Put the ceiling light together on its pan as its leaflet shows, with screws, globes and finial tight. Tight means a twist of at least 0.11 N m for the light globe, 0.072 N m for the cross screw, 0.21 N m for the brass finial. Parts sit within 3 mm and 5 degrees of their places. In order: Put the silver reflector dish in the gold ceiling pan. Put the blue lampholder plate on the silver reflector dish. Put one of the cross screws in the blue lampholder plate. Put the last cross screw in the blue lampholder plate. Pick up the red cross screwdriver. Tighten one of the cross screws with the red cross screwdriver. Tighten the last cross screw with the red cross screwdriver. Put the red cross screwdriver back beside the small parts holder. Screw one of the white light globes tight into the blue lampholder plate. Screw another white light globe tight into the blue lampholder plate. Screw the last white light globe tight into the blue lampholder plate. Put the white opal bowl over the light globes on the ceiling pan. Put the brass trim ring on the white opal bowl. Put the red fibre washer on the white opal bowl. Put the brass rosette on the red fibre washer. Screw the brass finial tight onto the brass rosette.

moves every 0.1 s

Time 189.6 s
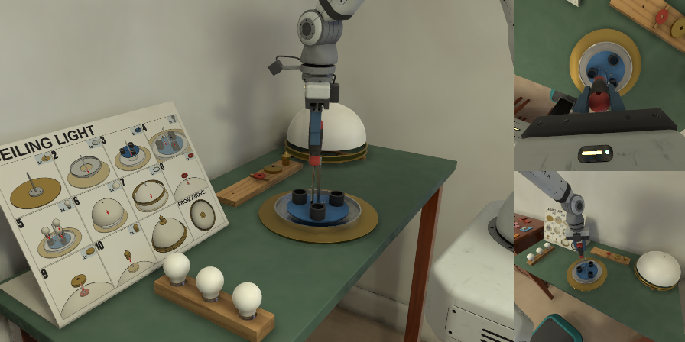C522 R531583488500600500507500600031e578463435

R500500499500448500500
R501500499501448500500
R501500500501447500500
R501500500500447500500
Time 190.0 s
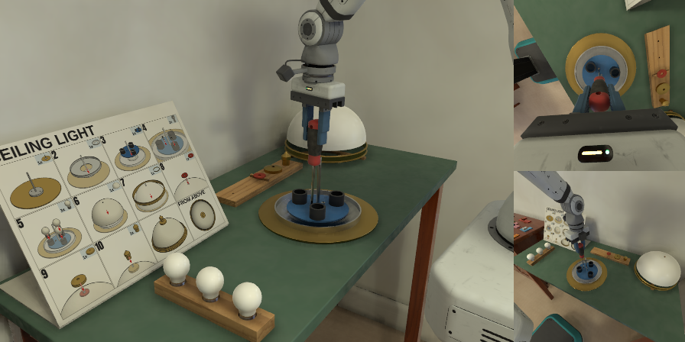C522 R532583488499600500428499569031e579463435

R501500500500447500500
R501500500500447500500
R501500500500447500500
R501500500500447500500
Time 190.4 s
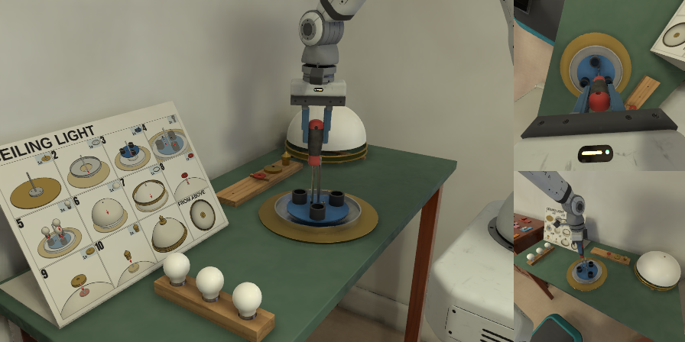C522 R532583488499600499400499497031e579463436

R501500500501447500500
R500499500501447500500
R500499500501447500500
R500500501501447500500
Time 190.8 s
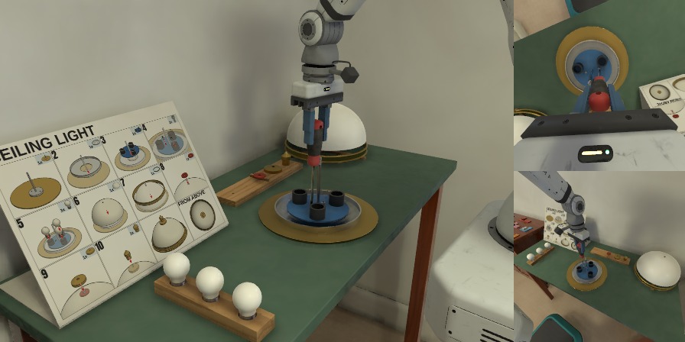C522 R532583488499600499425499434031e579463435

R501500501500447499500
R501500501500447499500
R500500501501447500500
R499500500501447500500
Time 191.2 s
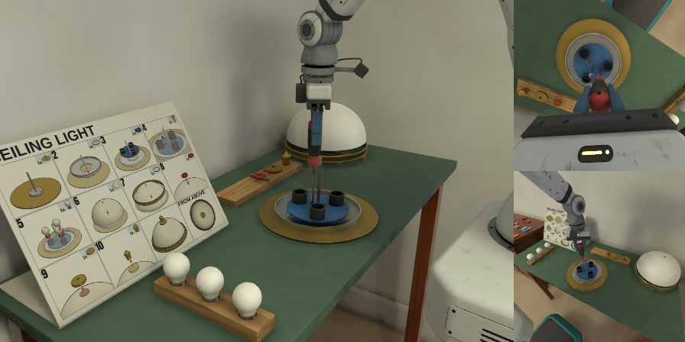C522 R532583488500600500504500400031e578463436

R499500500500447500500
R499500500500447500500
R500500501501448500500
R500500500501447500500
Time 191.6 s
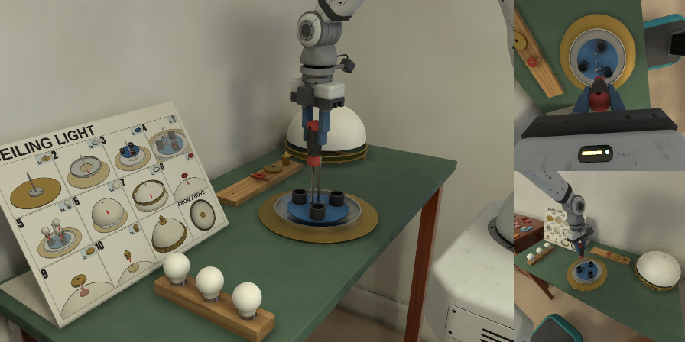C522 R532583488501600500574500432031e578463436

R500500500500451500500
R500502500500469500500
R500504500
R500505499500498500500
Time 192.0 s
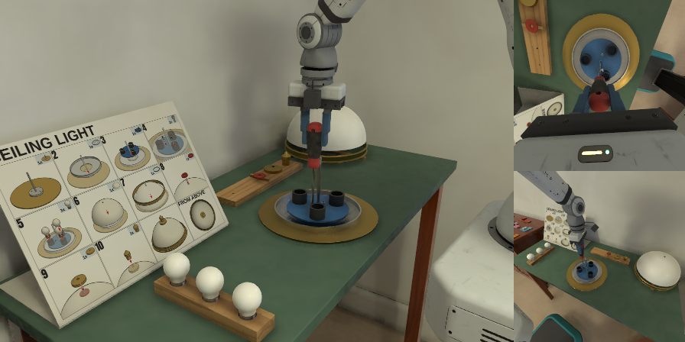C522 R532584488501600500593500464031e578464436

R500504500
hold
hold
R500503500500522500500
R500503500500544500500
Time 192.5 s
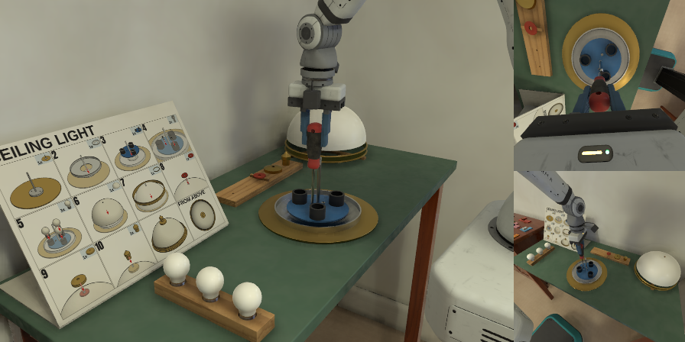C522 R532585488501600500589500454031e577464436

R501503500500553500500
R501503500500554501500
R501503500500554501500
R500503500499554500500
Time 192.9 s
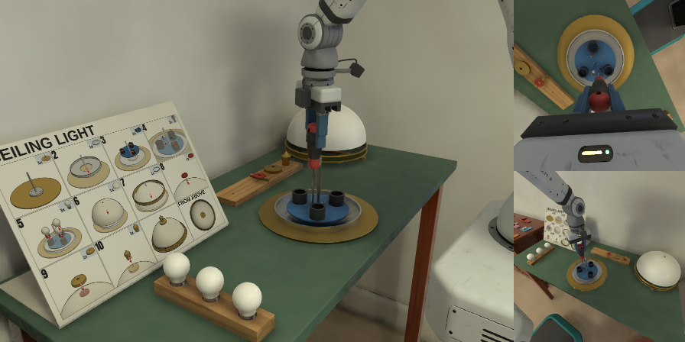C522 R532585488500600500540500408031e578464436

R500503500499554500500
R500503499500554500500
R500503499500554501500
R500503499499554501500
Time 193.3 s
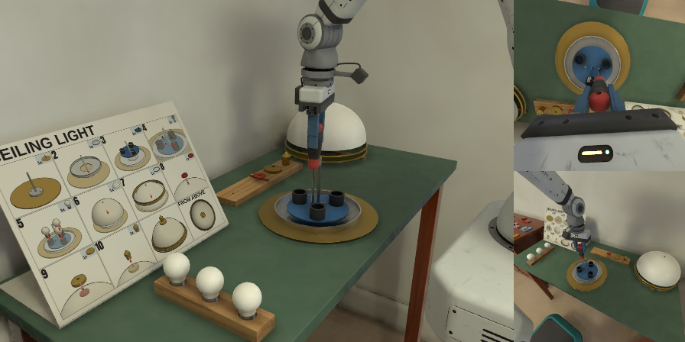C522 R532585488500600500463500407031e578464436

R499503500499554501500
R499503499499554501500
R499503499500554501500
R499503499500554501500
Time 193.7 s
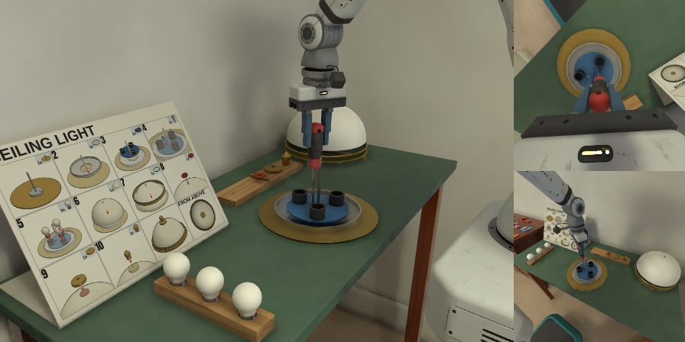C522 R532585487500600500404500471031e578464436

R499503500499554501500
R499503500499554501500
R499503500500554501500
R499503500500554501500
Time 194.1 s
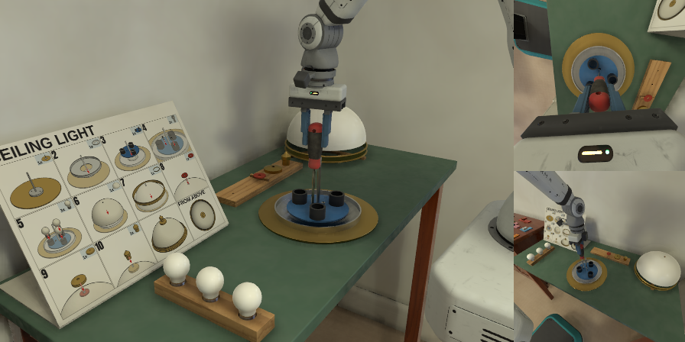C522 R532585487500600500408500539031e578464436

R499503500500554501500
R499503501500554501500
R499503501500554501500
R499503501500554501500
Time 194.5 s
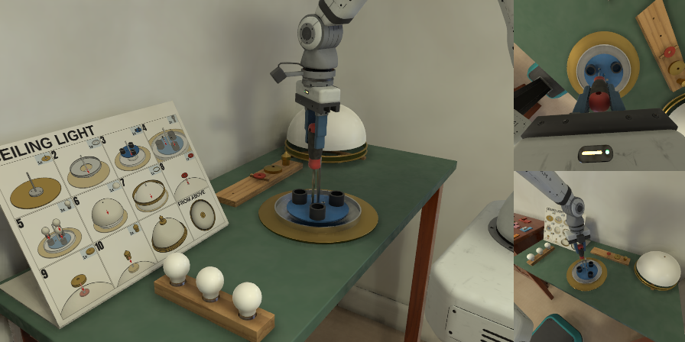C522 R532585488500600500472500596031e578464436

R499503501500554501500
R499502501500551501500
R500497500500532501500
R500493500500509501500
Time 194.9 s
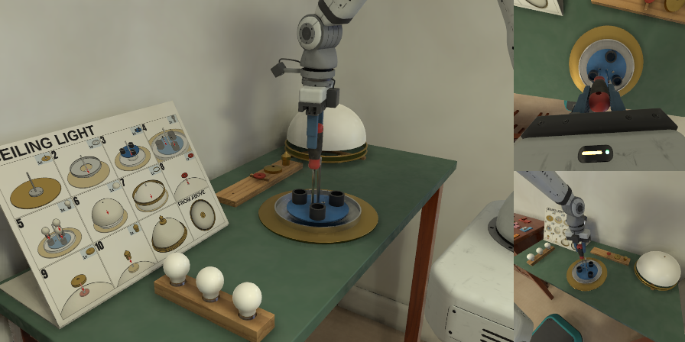C522 R531584488500600500537500593031e578464436

R500493500500481500500
R500497500501459500500
R500499500501449500500
R500499499500447500500
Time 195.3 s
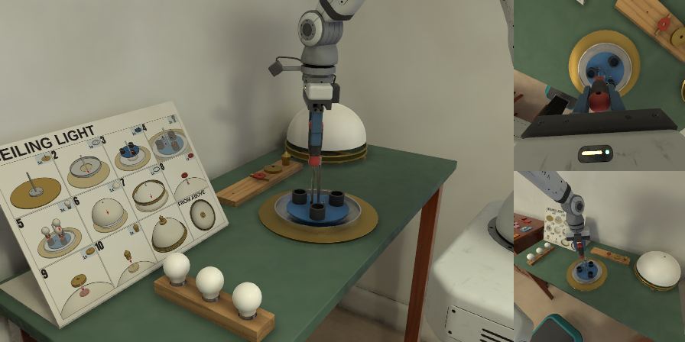C522 R531583488499600501489499599031e579463435

R501500499500447500500
R501501500500447500500
R501500500501447500500
R501499500501447500500
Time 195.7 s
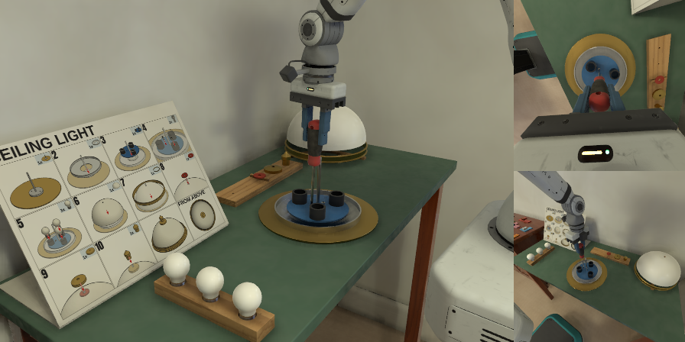C522 R532583488499600500421499562031e579463435

R501500499500447499500
R501500500500447499500
R500500500500447500500
R500500500501447500500
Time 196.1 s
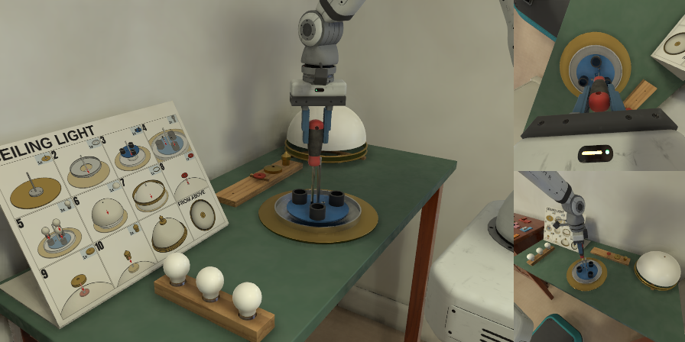C522 R532583488500600499400500497031e579463436

R501500501501447500500
R501500501500447500500
R501500500500447500500
R500500500501447500500
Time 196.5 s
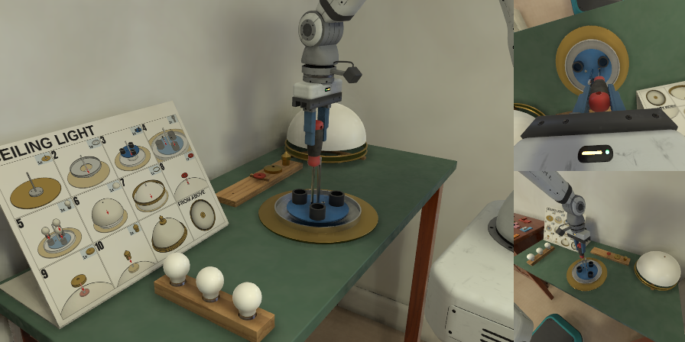C522 R532583488500600499439499420031e578463436

R500499500501447500500
R500500501500447500500
R500500501500447500500
R499500501501447500500
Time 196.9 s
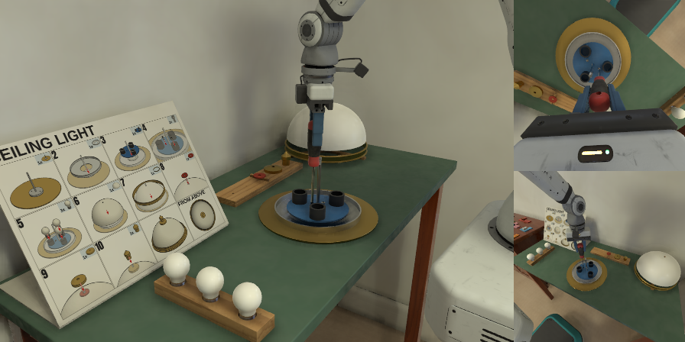C522 R532583488500600499504499400031e578463436

R499500500501447500500
R500500500501448500500
R500500500501448500500
R500500500500451500500
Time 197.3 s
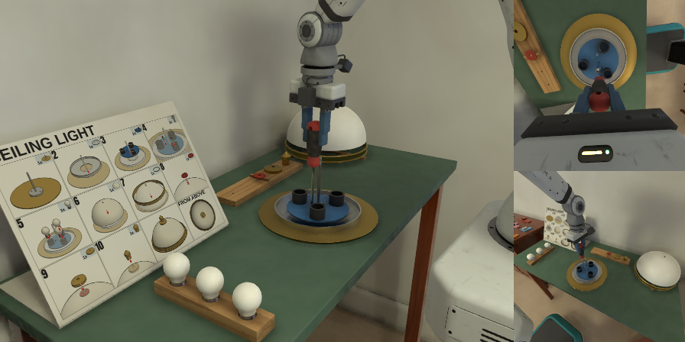C522 R532583488500600500580500440031e578463436

R500502500500469500500
R500504500500488500500
R500504500
R500503500
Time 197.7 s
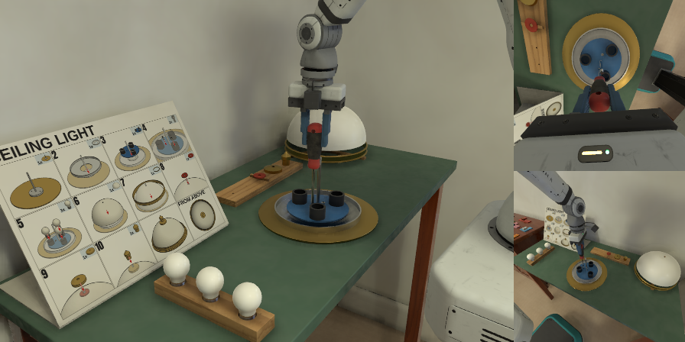C522 R532585488501600500594500465031e577464436

R500503500
hold
hold
R500503500500522500500
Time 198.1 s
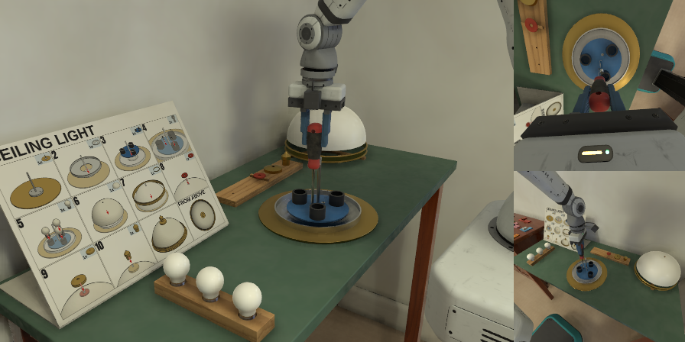C522 R532585488500600500594500465031e577464437

R500503500500544500500
R500503500500553500500
R500503500500554501500
R501503499500554501500
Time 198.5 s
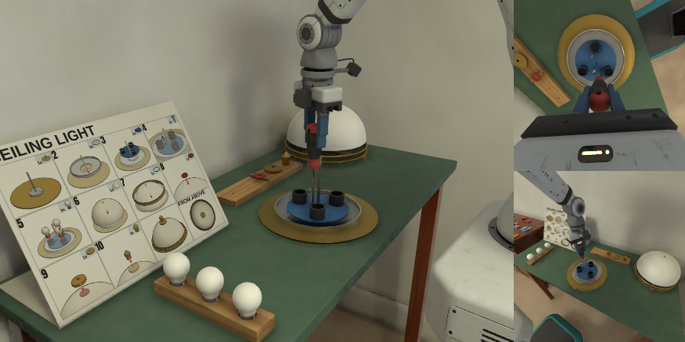C522 R532585488501600500540500408031e577464437

R500503499499554501500
R500503500499554500500
R500503500499554500500
R500503499500554501500
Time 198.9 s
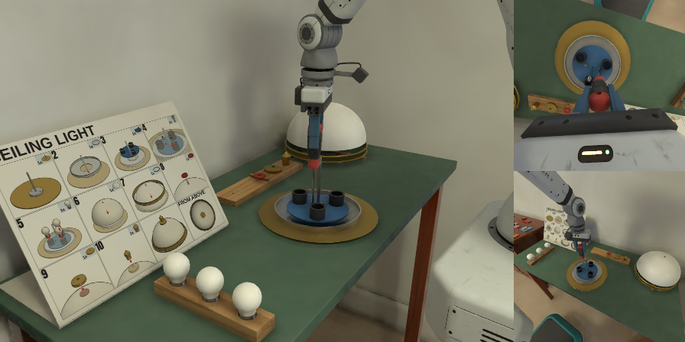C522 R532585488501600499462500407031e578464437

R500503499500554501500
R499503499499554501500
R499503500499554501500
R499503500499554501500
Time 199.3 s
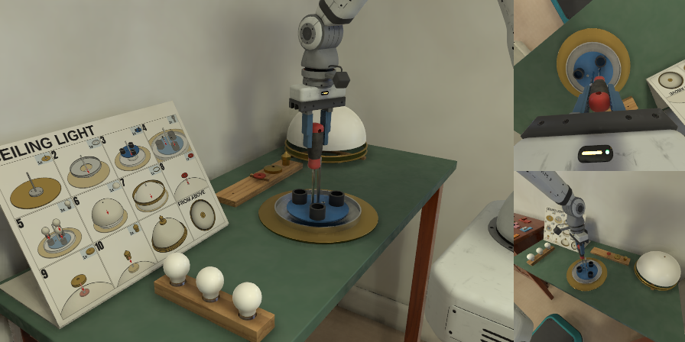C522 R532585488500600499408500462031e578464436

R499503500500554501500
R499503500500554501500
R499503500500554501500
R499503500500554501500
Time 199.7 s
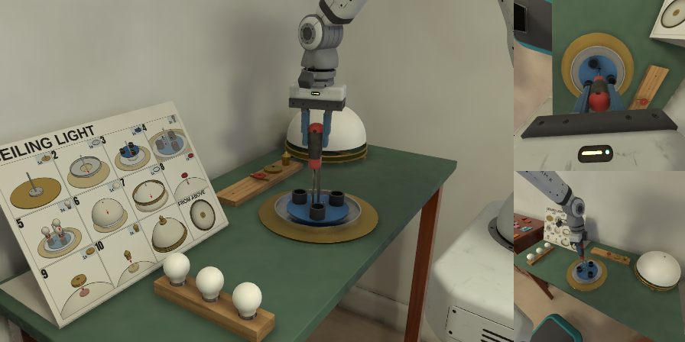C522 R532585487500600500408500539031e578464436

R499503500500554501500
R499503500500554501500
R499503501500554501500
R499503501500554501500
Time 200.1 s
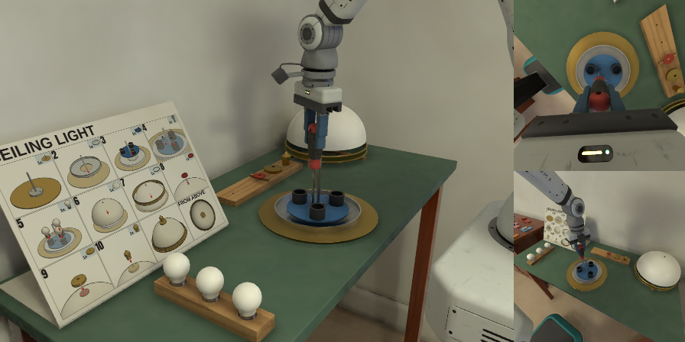C522 R532585488499600500463500593031e578464436

R499503501500554501500
R499503501500554501500
R499502501500550501500
R500497500500532501500
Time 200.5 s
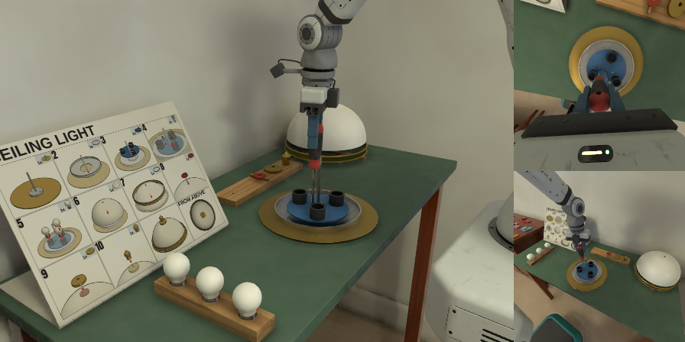C522 R531585488500600500529500596031e577464436

R500493500500509500500
R500493500500480500500
R500497500501458500500
R500499500501449500500
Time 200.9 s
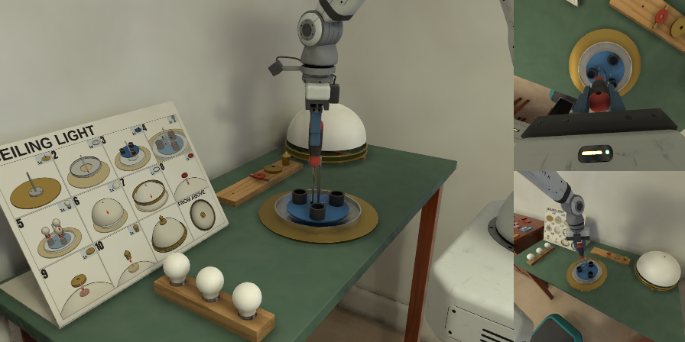C522 R531583488499600501498499600031e578463435

R500500499500448500500
R501500499500447500500
R501500500500447500500
R501499500500447500500
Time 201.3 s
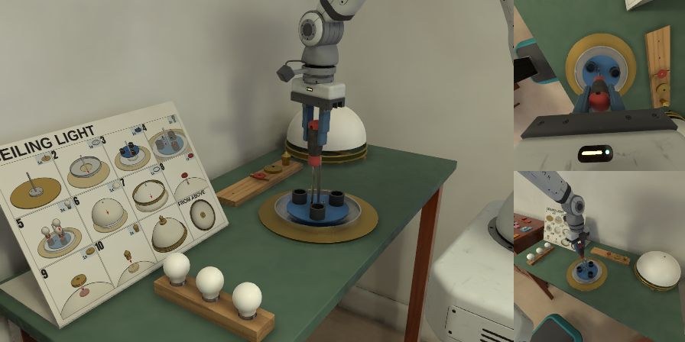C522 R532583488499600500435499576031e579463435

R501500499500447500500
R501500500501447500500
R501500500501447500500
R500500500500447500500
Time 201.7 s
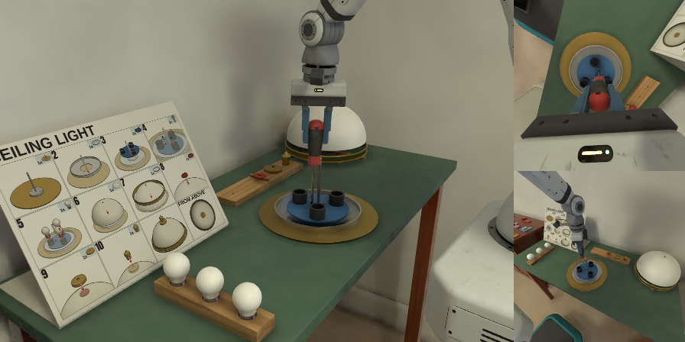C522 R532583487499600499400499497031e579463435

R500500500500447499500
R501500501501447499500
R501500500501447500500
R500500500500448500500
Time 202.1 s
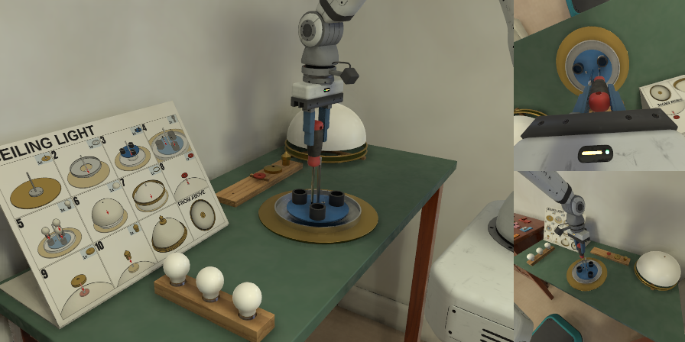C522 R532583488500600499432499427031e578463436

R500500501500448500500
R500500501501447500500
R500500501501447500500
R500499500500447500500
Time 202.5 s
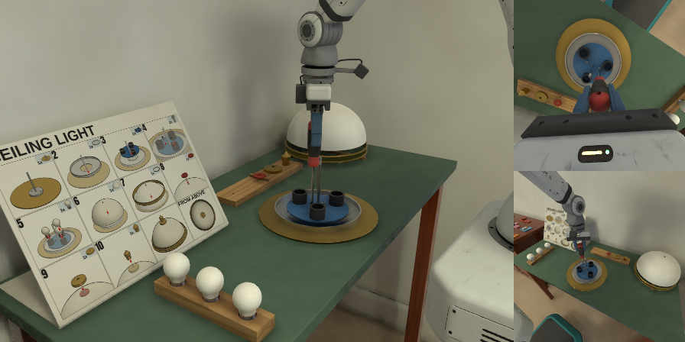C522 R532583488500600500504500400031e578463436

R500500500500447500500
R500500500501447500500
R500500500501447500500
R499500500501447500500
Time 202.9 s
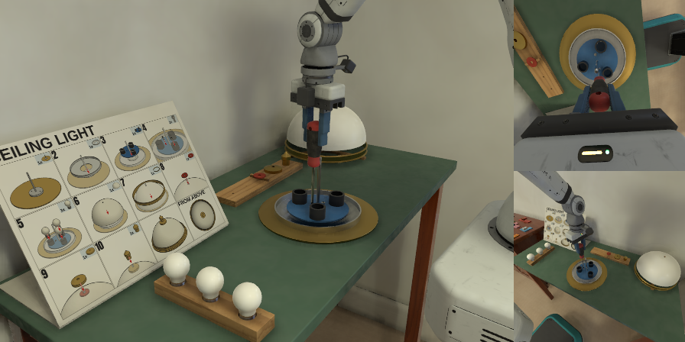C522 R532583488500600500567500425031e578463436

R499500500500451500500
R500502500500469500500
R500504500
R500505500500498500500
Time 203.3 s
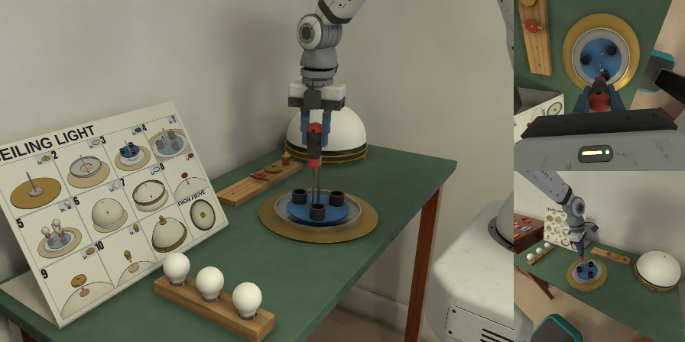C522 R532585488500600500593500464031e578464436

R500504500
hold
hold
hold
R500503500500522500500
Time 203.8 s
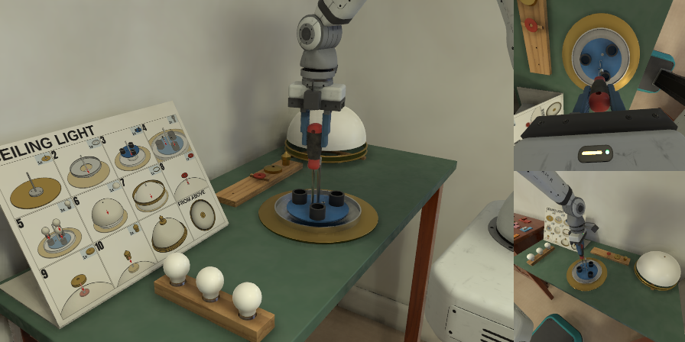C522 R532585488500600500594500465031e577464437

R500503500500544500500
R500503500500553500500
R500503500499554501500
R501503500499554501500
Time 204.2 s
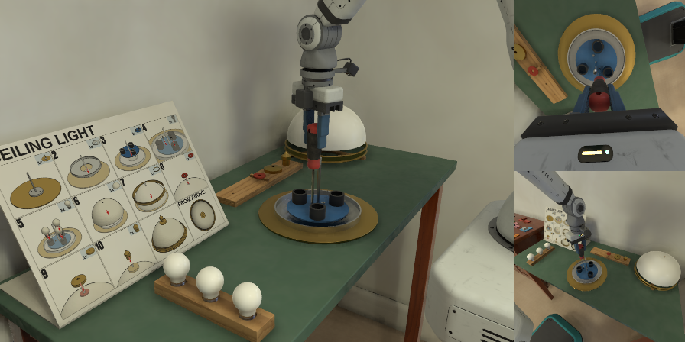C522 R532585488501600500557500418031e577464437

R500503499500554501500
R500503499500554500500
R500503499499554500500
R500503500499554501500
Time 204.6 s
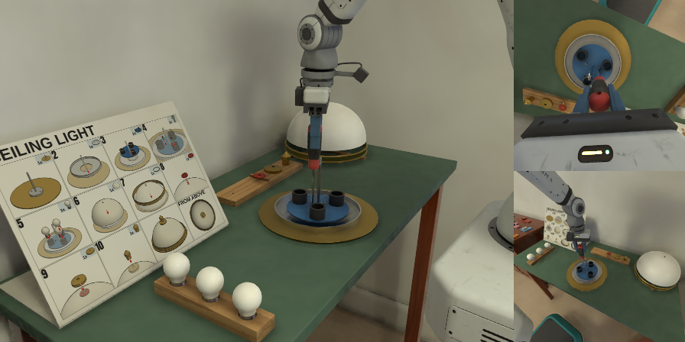C522 R532585488500600500472500404031e578464437

R500503499499554501500
R499503499499554501500
R499503499499554501500
R499503499499554501500
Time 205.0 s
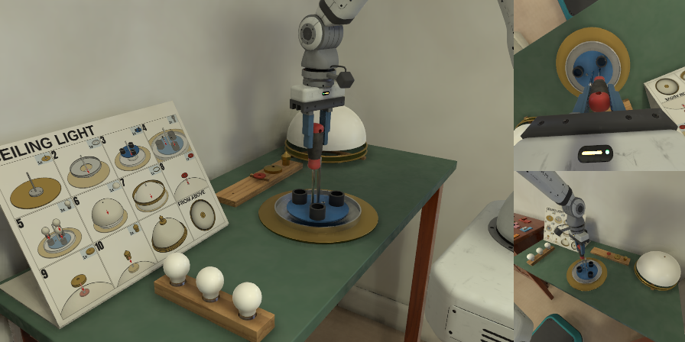C522 R532585488500600499417500444031e578464436

R499503500499554501500
R499503500499554501500
R499503500500554501500
R499503499500554501500
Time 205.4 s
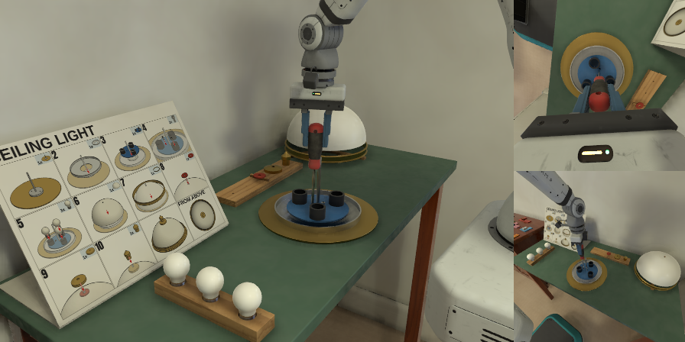C522 R532585487500600500404500529031e578464436

R499503500500554501500
R499503501499554501500
R499503501499554501500
R499503500500554501500
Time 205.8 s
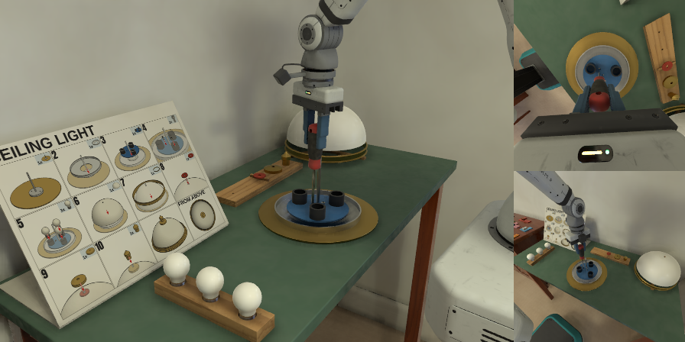C522 R532585488499600500445500584031e578464436

R499503500500554501500
R499503501500554501500
R499502501500551501500
R499497500500532500500
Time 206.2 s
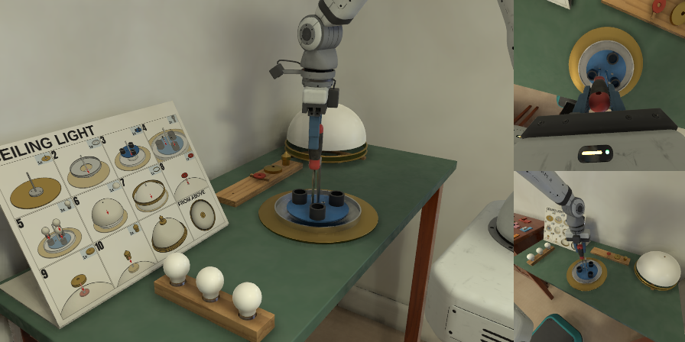C522 R532585488500600500529500596031e577464436

R500493500500508501500
R500493500500481501500
R501497499500459500500
R500499500501449500500
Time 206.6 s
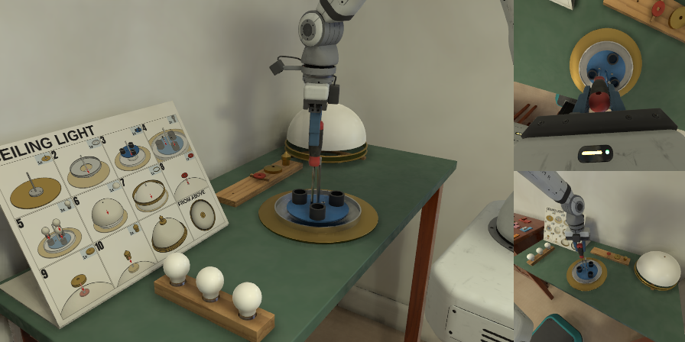C522 R532583488499600500508500600031e578463435

R500500500501447500500
R501500499500447500500
R501500499500447499500
R501500500501447500500
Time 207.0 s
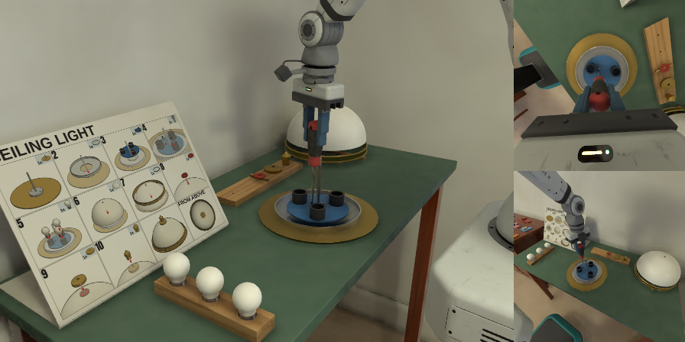C522 R532583487499600500443500582031e578463435

R501500500501447500500
R501499500500448500500
R500500500500447500500
R500500500500447500500
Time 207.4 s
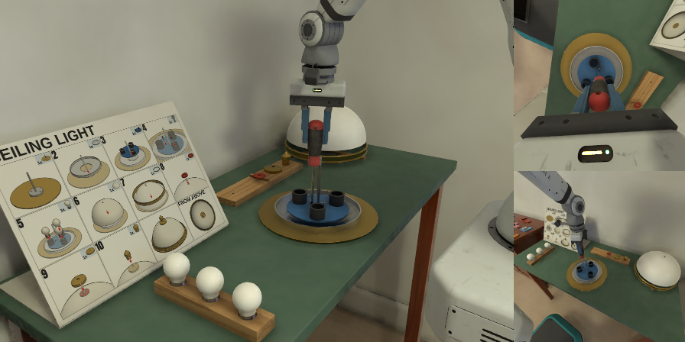C522 R532583488499600499400499507031e579463436

R501500500501447500500
R501500500501447500500
R501500500501447499500
R500500501501447499500
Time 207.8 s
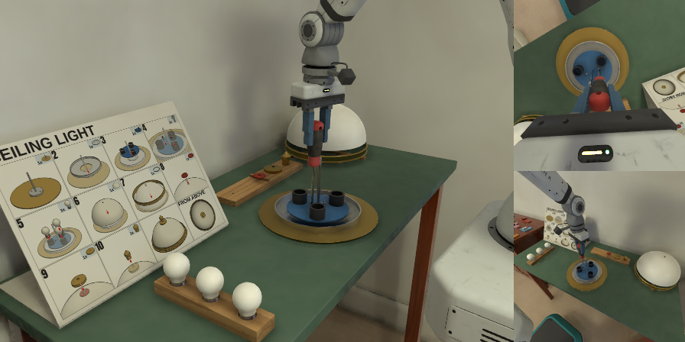C522 R532583488500600499425499434031e578463436

R500500501500447500500
R500500501500447500500
R500500501501447500500
R500500500501447500500
